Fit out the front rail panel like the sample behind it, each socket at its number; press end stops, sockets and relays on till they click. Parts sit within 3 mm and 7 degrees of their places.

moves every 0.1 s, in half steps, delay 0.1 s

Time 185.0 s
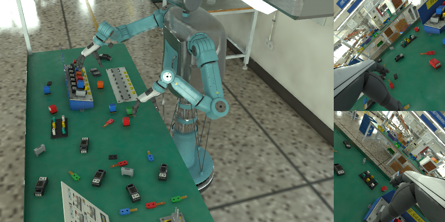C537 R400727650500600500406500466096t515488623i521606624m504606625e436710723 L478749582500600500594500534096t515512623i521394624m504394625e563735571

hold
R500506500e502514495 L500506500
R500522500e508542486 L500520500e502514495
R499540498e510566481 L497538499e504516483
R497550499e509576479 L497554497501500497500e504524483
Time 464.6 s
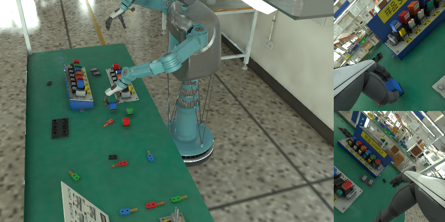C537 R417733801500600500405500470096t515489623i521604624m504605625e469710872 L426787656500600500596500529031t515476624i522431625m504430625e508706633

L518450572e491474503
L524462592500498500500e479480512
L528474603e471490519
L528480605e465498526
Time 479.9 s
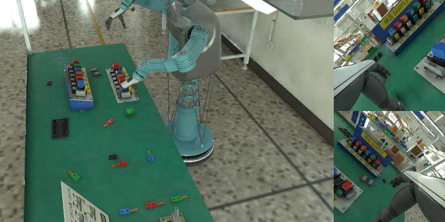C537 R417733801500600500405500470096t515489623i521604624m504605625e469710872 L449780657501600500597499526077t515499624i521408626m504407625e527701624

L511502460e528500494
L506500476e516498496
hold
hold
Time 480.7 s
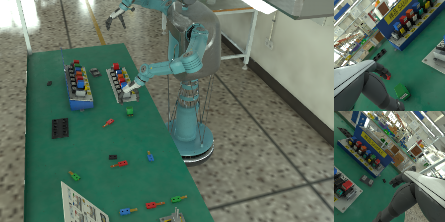C537 R417733801500600500405500470096t515489623i521604624m504605625e469710872 L452780648500600500597500526077t515499624i521408626m504407625e533701622

L498556501t500497500i500501500m500501500
L498552501t500489500i500506500m500503500
L500538500t500498500i500502500m500503500
L500520500t500496500
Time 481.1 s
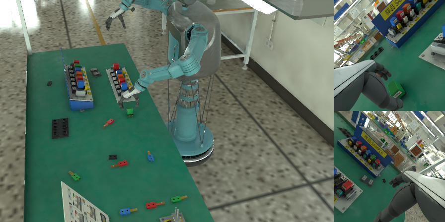C537 R417733801500600500405500470096t515489623i521604624m504605625e469710872 L451791648500600500597500525063t515491625i521413626m504412625e530706623

L500508500t500499500i500504500m500505500
Lt500495500i500503500m500501500
Lt501484498i500509499m500504499
L500500500t500501500i500500499m500501500
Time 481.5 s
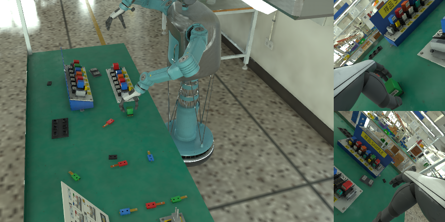C537 R417733801500600500405500470096t515489623i521604624m504605625e469710872 L451793648500600500597500525056t515488625i521417626m504417625e530707623

Lt500504500i500499500
Lt499500500i500503500m500504500
Lt500490500i500511500m500510500
Li500512500m500512500
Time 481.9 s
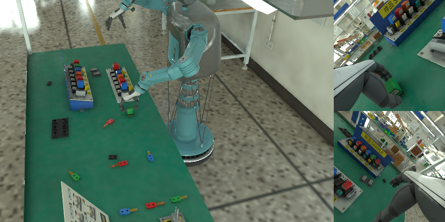C537 R417733801500600500405500470096t515489623i521604624m504605625e469710872 L451793648500600500597500525052t515486624i521419625m504419625e530707623

L500502500t500490500i500512500m500512500
Lt500499500i500501500m501500500
Lt500492498i500504499m500500499
L502502499t501483495i499508497m500502498
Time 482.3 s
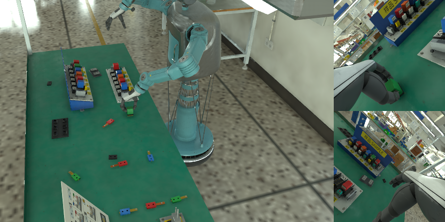C537 R417733802500600500405500470096t515489623i521604624m504605625e469710872 L451793648500600500597500525034t515478625i521429626m504429626e530707623

Lt502481495i499511497m500505498
Lt502481495i499514497m500508498
L499496498
L499480498
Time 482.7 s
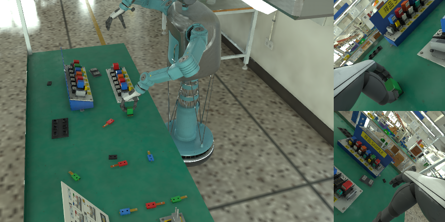C537 R417733801500600500405500470096t515489623i521604624m504605625e469710872 L451793648500600500597500525031t515475624i521429625m504428625e530707623

L498458501500502500500e507476497
L497432510e507464497
L494410519
L489402540499498498500
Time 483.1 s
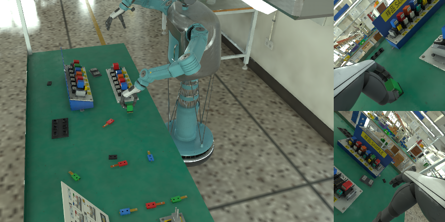C537 R417733801500600500405500470096t515489623i521604624m504605625e469710872 L451785648500600500597500524031t515475624i521430625m504429625e531702623

L482402560
L475412582e451458516
L471424594e433456525
L470438603502498499500e423458533
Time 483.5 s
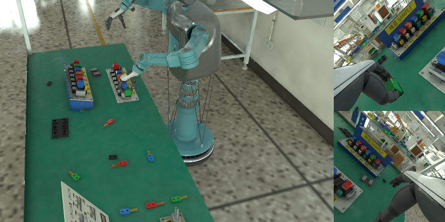C537 R417733801500600500405500470096t515489623i521604624m504605625e469710872 L447763663500600500597500525031t515475624i521430625m504429625e523692625

L470450607
L468460614500498500500
L467470617e404474568
L465478618e407478577
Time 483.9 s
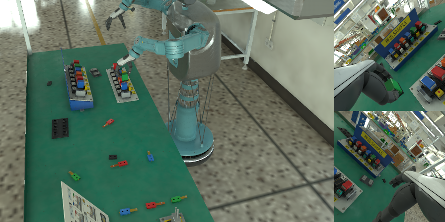C537 R417733801500600500405500470096t515489623i521604624m504605625e469710872 L440753686501600500596499527031t515475624i521430625m504429625e504686637

L465486618501498502500e414486583
L468496619e419494592
L468502619
L468512619500500500500
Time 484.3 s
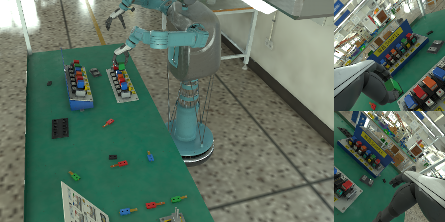C537 R417733801500600500405500470096t515489623i521604624m504605625e469710872 L433751711500600500596500528031t515475624i521430625m504429625e487684656

L467522617500498500500
L467534613e450524613
L468544610e461540606
L471562600e470582592
